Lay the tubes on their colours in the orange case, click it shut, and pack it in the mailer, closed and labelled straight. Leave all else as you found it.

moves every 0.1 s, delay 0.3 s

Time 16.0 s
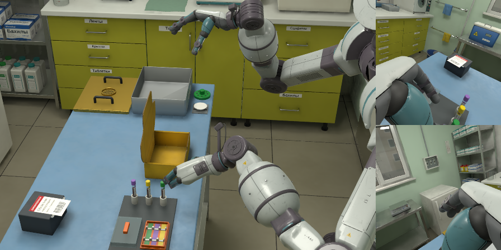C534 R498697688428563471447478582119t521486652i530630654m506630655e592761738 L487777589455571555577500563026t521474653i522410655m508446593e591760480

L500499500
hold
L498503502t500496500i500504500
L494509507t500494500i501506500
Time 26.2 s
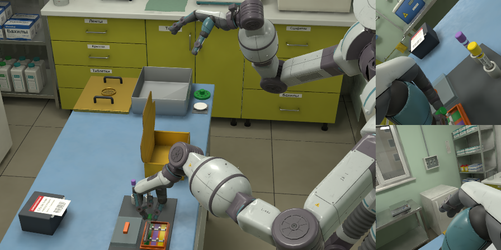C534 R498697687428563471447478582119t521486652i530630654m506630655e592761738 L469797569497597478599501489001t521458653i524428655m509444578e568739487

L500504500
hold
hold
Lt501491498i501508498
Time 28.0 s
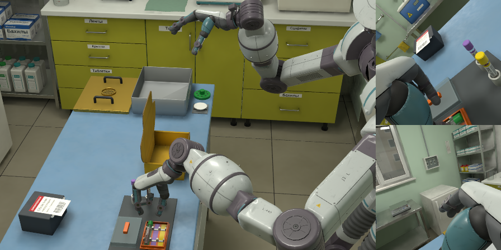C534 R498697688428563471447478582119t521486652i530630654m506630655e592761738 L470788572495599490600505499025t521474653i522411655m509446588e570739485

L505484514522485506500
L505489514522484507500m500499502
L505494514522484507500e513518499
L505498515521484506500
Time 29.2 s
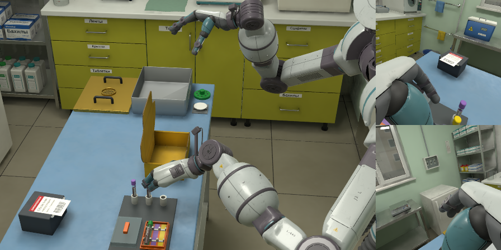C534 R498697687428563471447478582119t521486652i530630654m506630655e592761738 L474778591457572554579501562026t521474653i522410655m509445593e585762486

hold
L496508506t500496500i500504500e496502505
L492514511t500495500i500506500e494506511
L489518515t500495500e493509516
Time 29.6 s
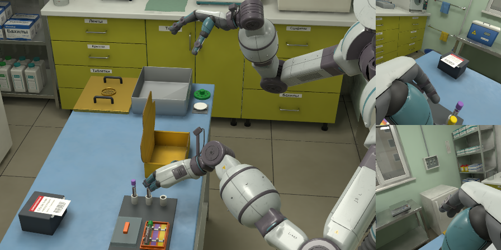C534 R498697687428563471447478582119t521486652i530630654m506630655e592761738 L474778591456570555578500563026t521474653i522410655m509445593e586763487

L488517514t500496500i501506500e493510516
L489516513t500496500i501506500e494509515
L492515510t500496500i501506500e496508513
L495507506t500496500i501506500e497504508
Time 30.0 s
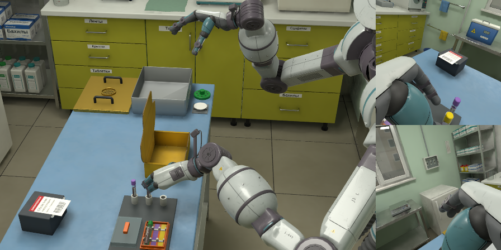C534 R498697687428563471447478582119t521486652i530630654m506630655e592761738 L470785596456571555578500563018t522469653i523416655m509445593e583766492

Lt500496500i501505500
Lt500496500i501505500
Lt499496500i500505500
Lt500495500i500505500
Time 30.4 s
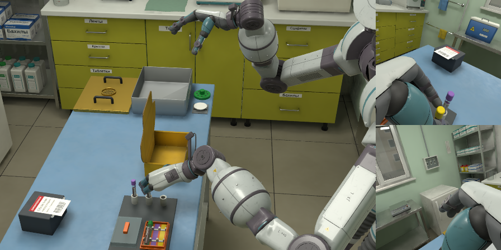C534 R498697687428563471447478582119t521486652i530630654m506630655e592761738 L468789599456571555578500563010t522464653i524423655m509445593e582768495

Lt500495500i500505500
Lt500499500i500502500
Lt500495498i501506498m500500499
L500499500t501491497i502510496m500501496
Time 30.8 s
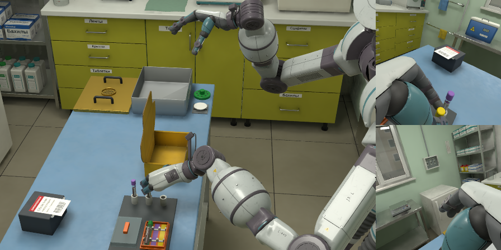C534 R498697687428563471447478582119t521486652i530630654m506630655e592761738 L468788599456571555578500563004t521461654i524427655m509445593e582768495

L500487500t501488496i502512495
L500474500499500500500i502511496m500500496
L501469497496502499500t501488497m500500496e489483495
L503475494491504497500i502511497m500500496e487478492
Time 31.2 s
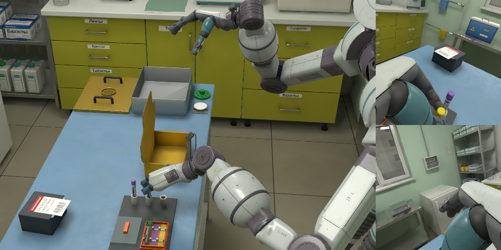C534 R498697687428563471447478582119t521486652i530630654m506630655e592761738 L468788599456571555578500563002t521460653i524429655m509446591e582768495

L504483488485508496500m500500496e486473489
L505494486480511494500e487472488
L505499483478512493500m500500496
L506499483477512492500
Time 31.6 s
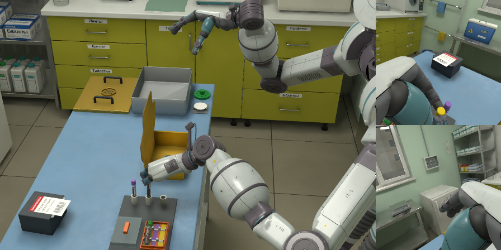C534 R499697687428563471447478582119t521486652i530630654m506630655e592761738 L469777597461578549581505558001t521459653i525429655m509446585e577760493

L507500483477512492500m500500496
L506501484477512492500
L506506485477512492500
L506511485477512492500m500499499e490481498
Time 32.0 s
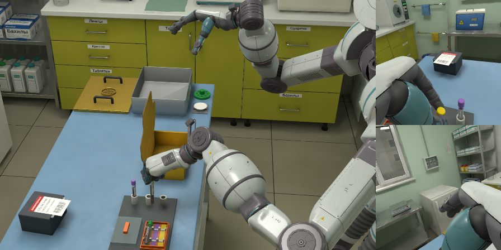C534 R498697687428563471447478582119t521486652i530630654m506630655e593761738 L472777589474592530589512543002t521459653i525429655m509446581e572749489

L506516484477512493500
L506519484478512493500
L508523484478512492500
L508523484478512493500
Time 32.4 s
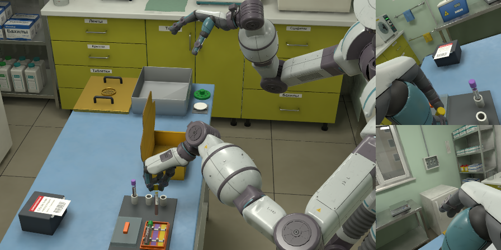C534 R498697687428563471447478582119t521486652i530630654m506630655e593761738 L475781582487599501596513523002t521459653i525429655m509445579e568742489

L507521485478512493500
L506521487480511494500
L505516490484508495500e494495504
L504511493489505496500e495495503
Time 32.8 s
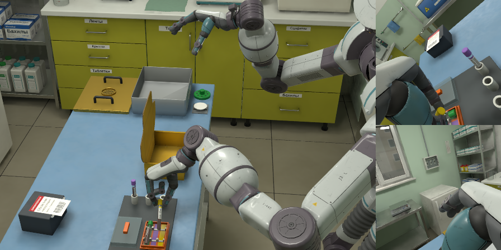C534 R498697687428563471447478582119t521486652i530630654m506630655e593761738 L478789574494596472600507503002t521459653i525429655m509445579e566740490

L502505496494503498500
hold
hold
hold
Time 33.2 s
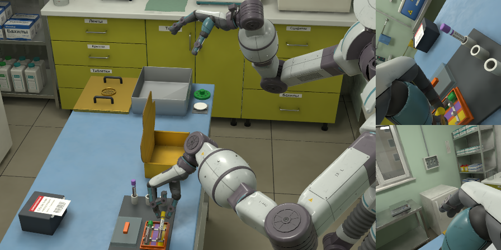C534 R498697687428563471447478582119t521486652i530630654m506630655e593761738 L480795569496588453600500492002t521459653i525429655m509445579e564738491

L499505501
L499510501
L499513501
L499512500
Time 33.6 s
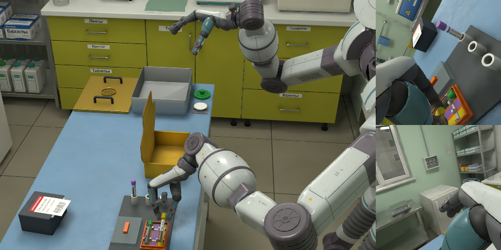C534 R498697687428563471447478582119t521486652i530630654m506630655e593761738 L480796569496588453600500491002t521459653i525429655m509445579e564738491

hold
hold
hold
L500500500
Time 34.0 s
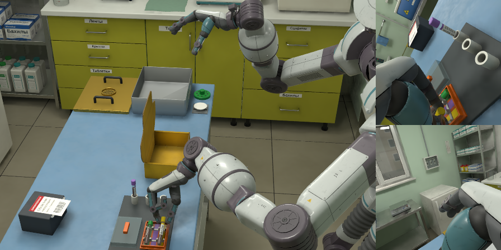C534 R498697687428563471447478582119t521486652i530630654m506630655e593761738 L480801569496588453600499491002t521459653i525429655m509445579e565741492

Lt502491498i501509497
Lt500497499i500503499
L500499500t500501500i500499500
hold
Lt500501500i500499500
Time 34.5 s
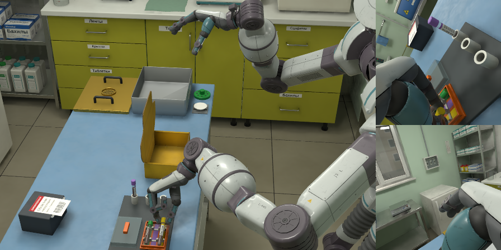C534 R498697687428563471447478582119t521486652i530630654m506630655e593761738 L480801569496588453600500491003t522460653i524429655m509445579e565741492

Li500499500
Lt500503500i500497500
Lt500507500i499491500m500500502
L500497500501499500500t500509500i498489500m500500505
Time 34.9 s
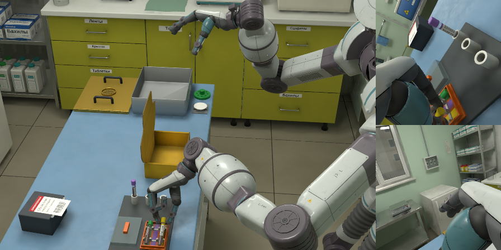C534 R498697687428563471447478582119t521486652i530630654m506630655e593761738 L480800569496588453600500491005t521461653i524427655m509445579e565741492

L499485501502499501500t500510500i498488499m500501505
L497472502504498502500t500509500i498490499m500501509
L494469506511494503500t500505500m500500506e500492495
L492475510518490505500t500502500m500500507e503497494
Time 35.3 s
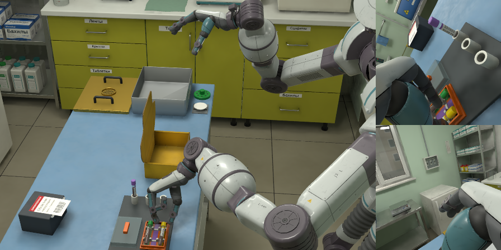C534 R498697687428563471447478582119t521486652i530630654m506630655e593761738 L480798569496589454600500492019t521470653i523416655m509445583e565740492

L490480511522488506500
L488481512524488507500t500499500
L488481512524488508500m500500502
L489482511524487508500
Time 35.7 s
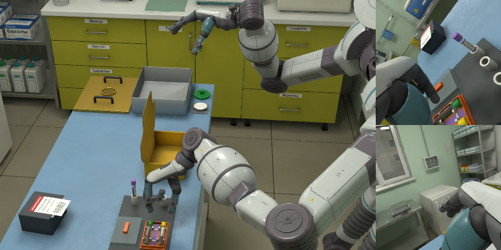C534 R498697687428563471447478582119t521486652i530630654m506630655e593761738 L477787573494596473600507504027t521475653i522409654m509446591e565739489

L490486511524487508500e509510496
L490489512523488508500
L489494513523488508500
L489498513524488507500
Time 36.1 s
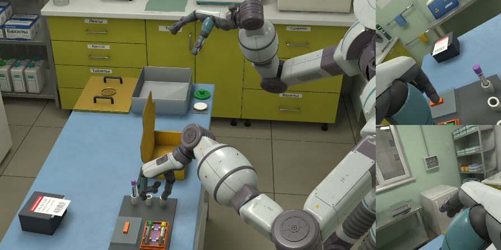C534 R498697687428563471447478582119t521486652i530630654m506630655e592761738 L472781579487599502597512523026t521474653i522409654m509446593e569743488

L490501513524487507500
L490502512523487508500
L491503513523488508500e513524507
L491504512521489507500e512523508
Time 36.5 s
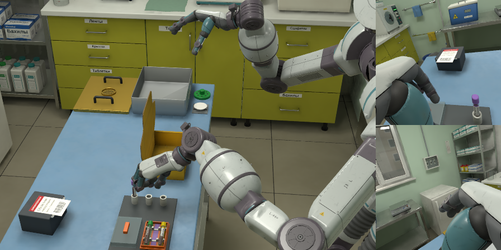C534 R498697687428563471447478582119t521486652i530630654m506630655e592761738 L466778586473590534588509546026t521474653i522409654m509446593e574751488

L493503510516491506500e509520508
L496503507511494504500
L498500504506497503500
L499499501
